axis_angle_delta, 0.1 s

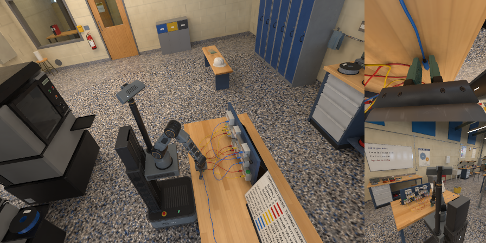R 367 -104 21, 0 22 -98, -100 2 0, 20. Base. Camera 323 -980 1327, -3 76 -65, 98 -9 -15

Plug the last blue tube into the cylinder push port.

position: 0.0 -0.1 -0.8; rotation: -0.76 -0.65 -0.01 0.2
base: 0.0 0.0 0.0
